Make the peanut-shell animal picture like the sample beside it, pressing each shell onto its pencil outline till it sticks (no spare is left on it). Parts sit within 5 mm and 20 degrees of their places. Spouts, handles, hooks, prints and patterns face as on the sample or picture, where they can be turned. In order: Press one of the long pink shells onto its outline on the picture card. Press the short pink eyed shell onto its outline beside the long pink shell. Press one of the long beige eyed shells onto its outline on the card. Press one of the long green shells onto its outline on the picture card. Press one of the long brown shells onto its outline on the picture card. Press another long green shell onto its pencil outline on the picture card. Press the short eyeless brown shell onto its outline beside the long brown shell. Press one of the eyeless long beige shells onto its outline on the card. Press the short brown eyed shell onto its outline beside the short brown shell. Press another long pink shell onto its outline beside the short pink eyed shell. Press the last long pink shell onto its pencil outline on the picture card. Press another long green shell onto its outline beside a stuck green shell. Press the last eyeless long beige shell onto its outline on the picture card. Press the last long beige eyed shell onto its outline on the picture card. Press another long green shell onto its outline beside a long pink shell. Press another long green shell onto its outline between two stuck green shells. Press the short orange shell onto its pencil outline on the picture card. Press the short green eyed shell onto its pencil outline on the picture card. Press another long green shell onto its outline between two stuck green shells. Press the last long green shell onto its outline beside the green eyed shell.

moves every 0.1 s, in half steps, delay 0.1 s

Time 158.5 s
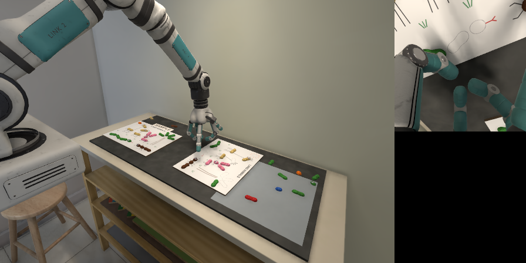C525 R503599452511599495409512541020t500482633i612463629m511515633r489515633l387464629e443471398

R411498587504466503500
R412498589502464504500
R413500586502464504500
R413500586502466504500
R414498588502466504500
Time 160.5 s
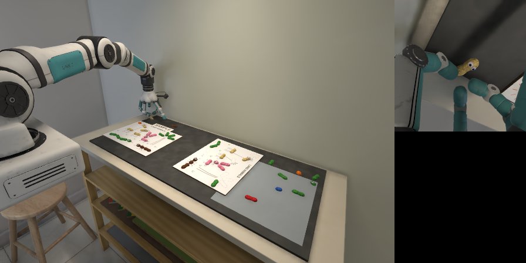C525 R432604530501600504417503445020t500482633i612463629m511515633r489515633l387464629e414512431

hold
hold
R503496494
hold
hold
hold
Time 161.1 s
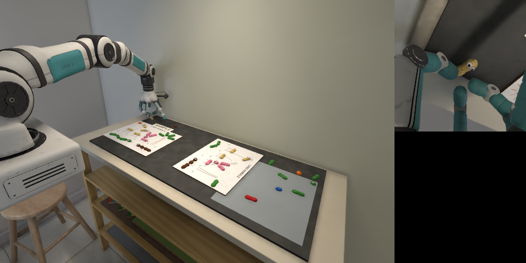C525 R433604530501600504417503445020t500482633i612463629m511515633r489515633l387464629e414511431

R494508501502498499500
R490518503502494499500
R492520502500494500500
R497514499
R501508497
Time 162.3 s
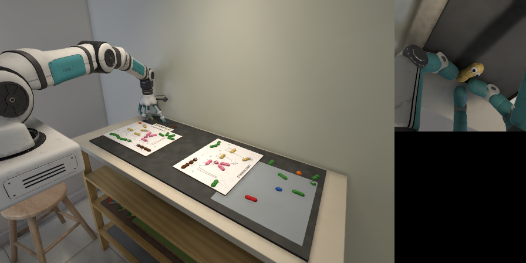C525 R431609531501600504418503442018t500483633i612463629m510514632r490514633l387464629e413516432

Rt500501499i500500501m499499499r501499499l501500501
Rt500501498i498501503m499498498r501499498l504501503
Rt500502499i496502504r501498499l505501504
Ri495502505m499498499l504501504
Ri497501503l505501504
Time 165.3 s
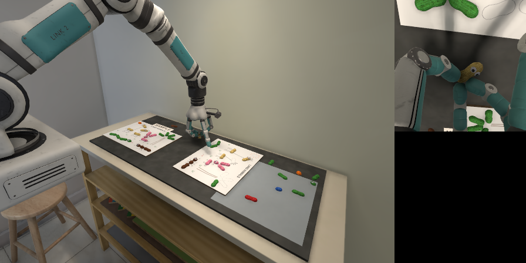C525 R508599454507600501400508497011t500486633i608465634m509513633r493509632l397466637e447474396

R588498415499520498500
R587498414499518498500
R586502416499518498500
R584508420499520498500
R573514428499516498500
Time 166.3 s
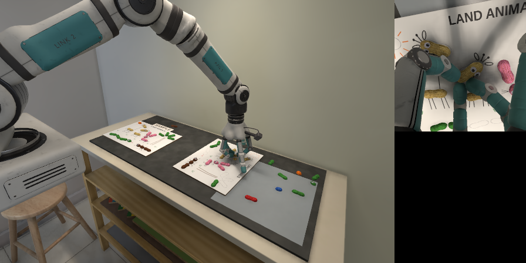C525 R539604424509600498403509521011t500486633i608465634m509513633r493509632l397466637e463480384

hold
hold
hold
R496498502
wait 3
R497504499500514496500
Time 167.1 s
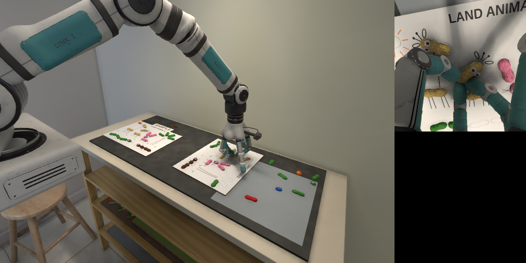C525 R539604425509600498403509521011t500486633i608465634m509513633r493509632l397466637e463480384

R496510500498526492500
R496510500498522492500
R497508499t500501499m498496497l499500499
R499504498
R498502496
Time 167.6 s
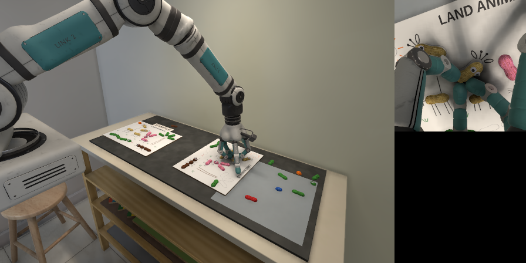C525 R538606425513599496407514534011t500486633i608465634m509512633r493509632l396466637e462481385

hold
R499500498
hold
Rt500502499m499497498l501500501
Rm499498499
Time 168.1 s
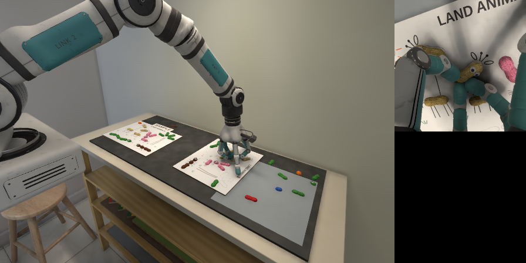C525 R539607425513599496407514534011t500486633i608465634m508512633r493509632l396466636e462481385

Rt500501500m500499500l501500500
R499496498t500499500m500501500l500500499
R499496498500502500500t500498500m501502500r499501500l499500499
Rt500497500i501500499m502503500r498503500l497499498
R499498498500500500500t500496500i503499497m502503500r497505500l495499496
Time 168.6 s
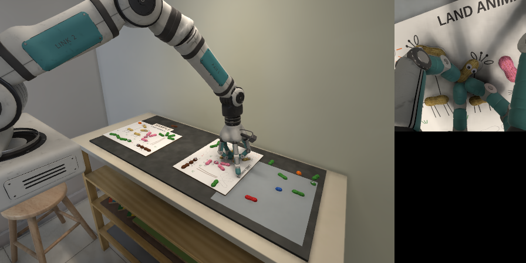C525 R539606425513599495407514534012t500485633i608465634m509512633r493509632l396466636e462481385

Ri504499496l494498495
Ri504499497m501501500r498503501l494498495
hold
R497496499i504499496l497499498
R497494499i503499497
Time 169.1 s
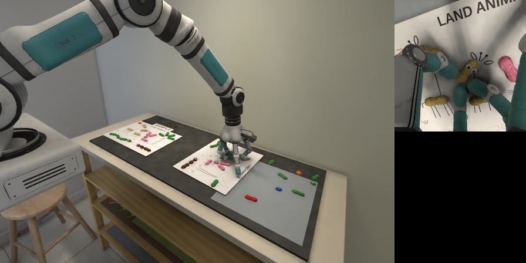C525 R539606425513599495407514534020t500482633i610464632m510515633r490514632l389464630e462481385

R499490498
R501486497
R503484489
R506486481
R506492478
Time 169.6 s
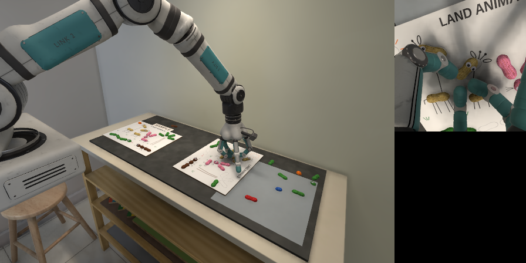C525 R539604423513599495407514534020t500482633i612464630m510515633r490514632l387463629e462479384

R506496481
R503498489
hold
hold
R504500498
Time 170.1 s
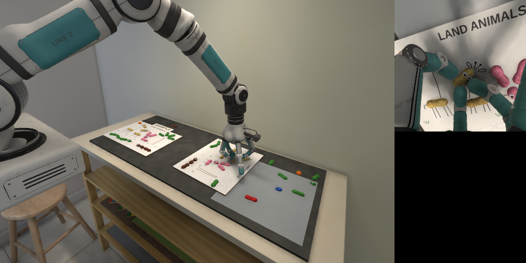C525 R540603420513599495407514534020t500482633i612464630m510515633r490514632l387463629e462479383

R509500500
R507504501
R504508500
R501508497
R499508498
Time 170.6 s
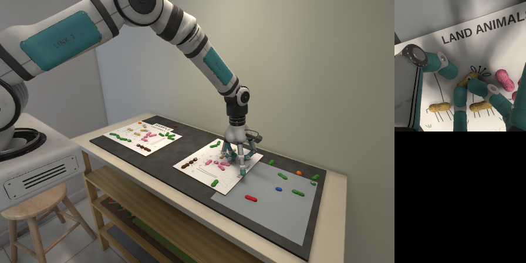C525 R542605420513599495407514534020t500482633i612464630m510514632r490514632l387463629e463481383

R499510498
R500510500m501501502
Rm501502503
Rm501502504r499502501
hold
Rm501503505r499502502
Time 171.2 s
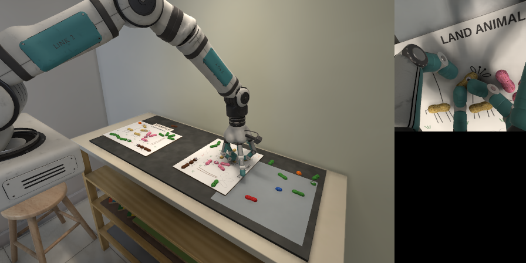C525 R542605420513599495407514534019t500482633i612464630m510513630r490514631l387463629e464481383

R499506498r499502502
R499498498m501504506
R503488501500502500500r499502502
R515476519504514507500m502504505
R526468538507528512500r500500499
R532474546509536516500m500499498r500499499
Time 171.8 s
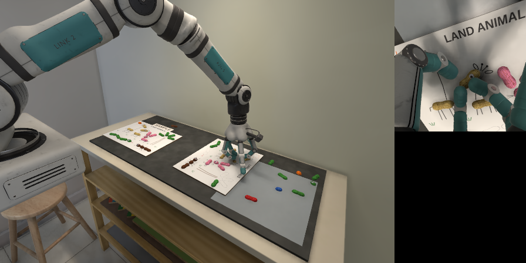C525 R544602423509600496409510541022t500482633i612464630m511517636r489515634l387463629e465484384

R529484545509534516500m499498497
R519492526505520509500m499498497
R505496509
R498496501502502499500
hold
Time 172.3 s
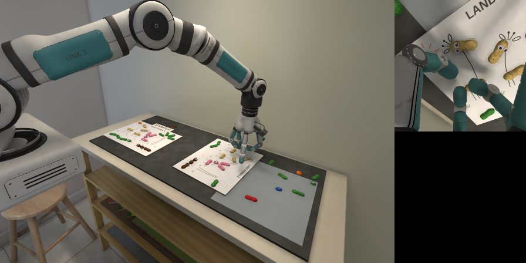C525 R549599431500600500419500558021t500482633i612464630m511515633r489515633l387463629e469492386

hold
hold
B500494500
B500484500
B501473500
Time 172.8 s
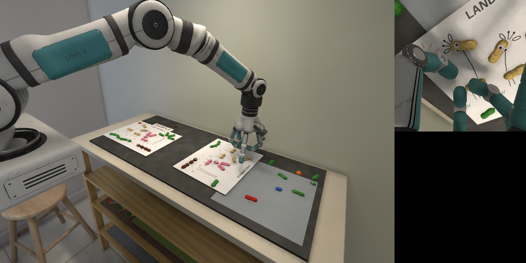C525 R551599430501600500419501558021t500482633i612464630m511515633r489515633l387463629e471492384

R503500494 B501462500
B501453501
B502445501
B502440500
B502436500
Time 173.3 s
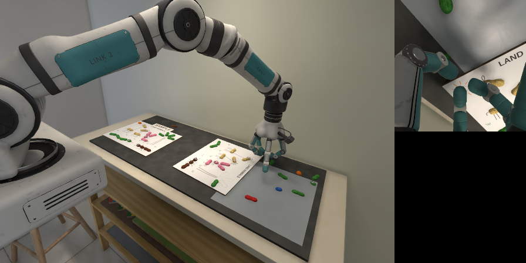C525 R573599415500600500419500558021t500482633i612464630m511515633r489515633l387463629e493492369

B502434501
B502433501
B501435500
B501439500
B501445500
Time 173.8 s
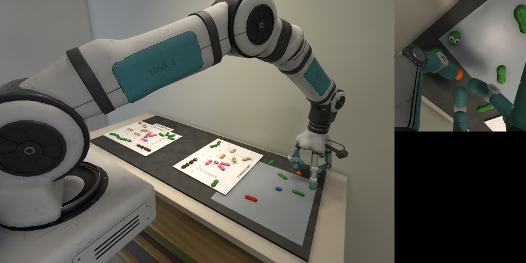C525 R602599396500600500419500558021t500482633i612464630m511515633r489515633l387463629e522492350

B502452500
B501461500
B501471501
B500482501
hold
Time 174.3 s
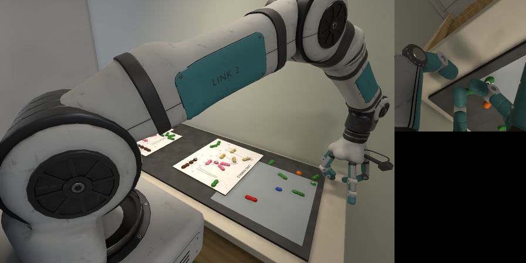C525 R618599385500600500418500558021t500482633i612464630m511515633r489515633l387463629e538492339

hold
hold
hold
hold
hold
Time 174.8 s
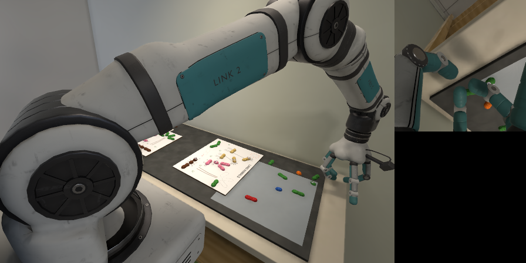C525 R618599385500600500419500558021t500482633i612464630m511515633r489515633l387463629e538492339

hold
hold
R485498506
R468498517
R444498535
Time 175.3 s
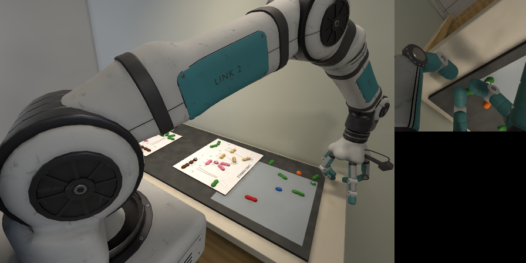C525 R615599387500600500418500558021t500482633i612464630m511515633r489515633l387463629e536490340

R420498550
R407498560
R404496562
R405498563
R407500563
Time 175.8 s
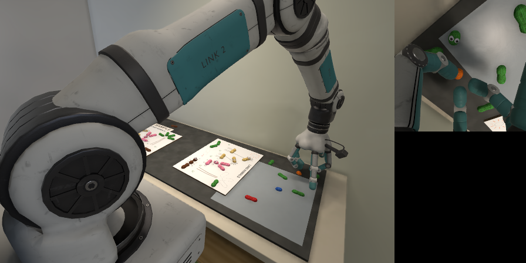C525 R592599403501600500419501558021t500482633i612464630m511515633r489515633l387463629e525481348

R409506559
R416512555
R438520545
R464524531
R487518514
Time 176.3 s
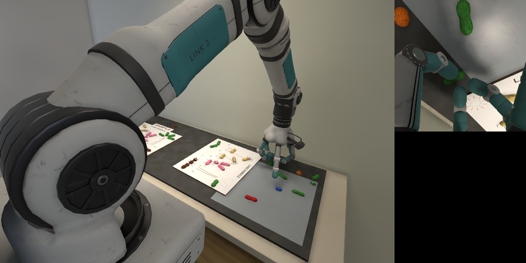C525 R573604417501600500419501558021t500482633i612464630m511515633r489515633l387463629e518481355

hold
R501498497
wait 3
R501498497
R502498495
hold
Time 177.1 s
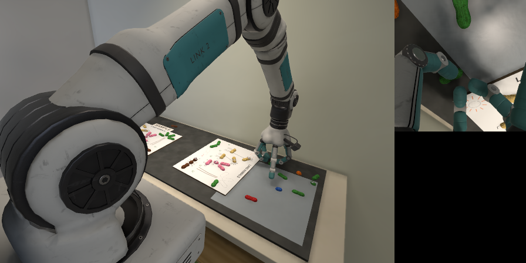C525 R573605417500600500418500558021t500482633i612464630m511515633r489515633l387463629e518482356

hold
hold
R499506503
R498514508500502500500
R497516506
R498512501500502500500
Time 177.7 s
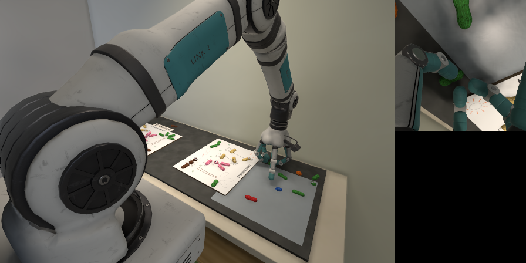C525 R573607418500600500419500559021t500482633i612464630m511515633r489515633l387463629e518484357

R501510497
R501506497
R499502498
hold
hold
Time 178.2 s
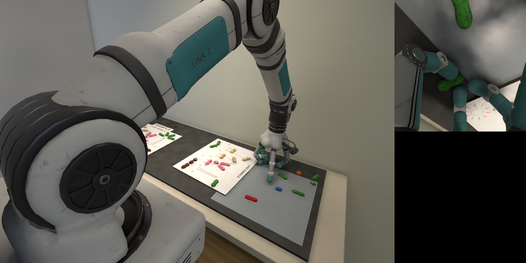C525 R573609418500600500419500559020t500482633i612464630m511515633r489515633l387463629e519485357

Rt500502500m499499500r501499500
Rt500505500m497496500r503496500
hold
Rt500501500m500499500r501500500
Rt500502499i498501502m499498499r501499499l501501501
Ri495501504l503501502
Ri494502505r501498499l503501503
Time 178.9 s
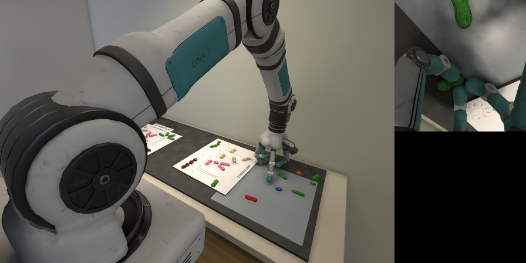C525 R573609419500600500419500559013t500486632i612464630m509511632r491512632l388464630e519485357

Ri495502504l505501504
Ri496501503l506502505
Ri496501503l503501503
Rl503501502
R501498497
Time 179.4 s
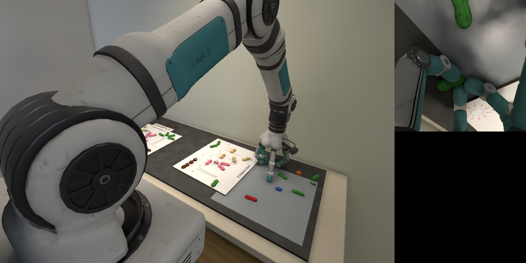C525 R573609418500600500419500559012t500486633i607465634m508510632r491512633l394465635e519485357

R502490499l501500500
R499480498l501501501
R486466492
R470456482500502500500
R443460470499504498500
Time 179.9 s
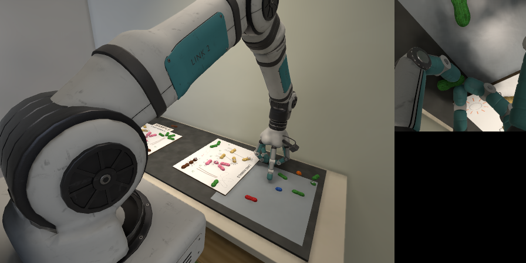C525 R571604418500600500419500559012t500486633i604466636m508510632r491512633l396466636e516479355

R418474458497504495500
R403486453495504496500
R400494450496506497500
R401500449496506497500
R401502449495506496500
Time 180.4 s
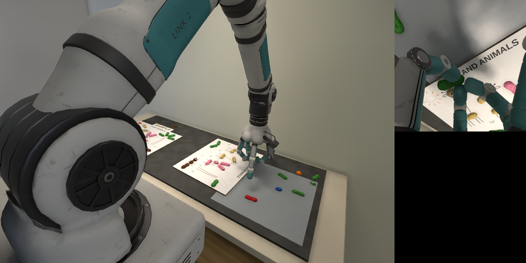C525 R548599406504600497422505563012t500486633i604466636m508510632r491512633l396467637e502463349

R402506451495506496500
R409510454496504497500
R433516466497502499500
R461520478497502499500
R483514486
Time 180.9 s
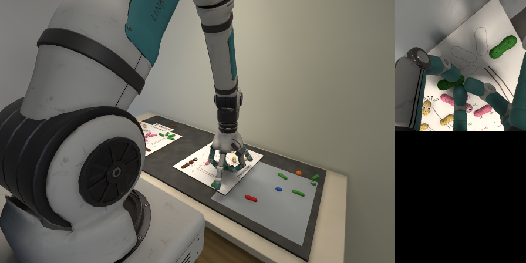C525 R525602396507600494425510566012t500486633i604466636m508510632r491512633l396467637e493457347

hold
hold
hold
R496504502498494496500
R494510506496488493500
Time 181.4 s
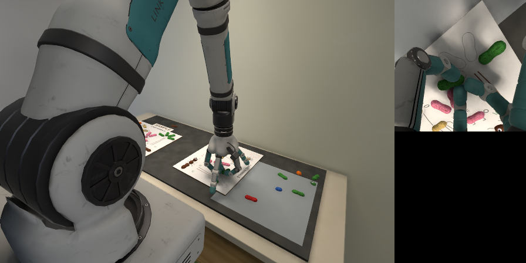C525 R524604395508599493425511565012t500486633i604466636m508510632r491512633l396467637e492458348

R496512505
R500510500499496498500
hold
R501502497
hold
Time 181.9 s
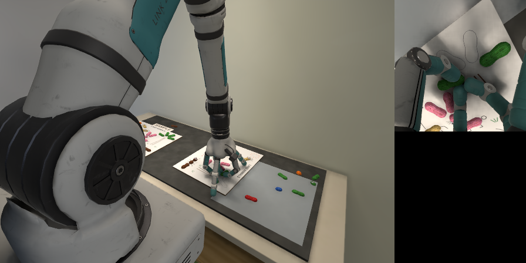C525 R523607396511599492422514561012t500486633i604466636m508510632r491512633l396467637e492459350

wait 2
Rr501499499
Rt500501500r500499500
Rt500499500m500501500r500501500
Rm501501500r499501500
Rt500497500i501500500m501502500
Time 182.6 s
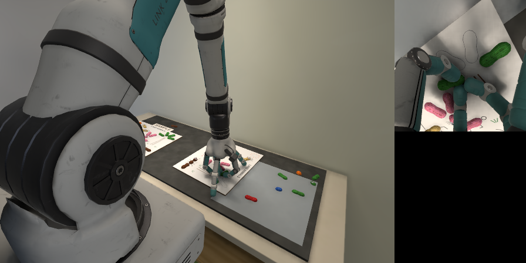C525 R523607396511599492422514561012t500486633i604466636m508511632r491512633l396467637e492459350

Rt500496500i504499497m502503500r498502500l496498496
Ri506498495m502503501l494497495
Ri506498495r499501500l493497494
R501496497l494498495
R501494497i503499497
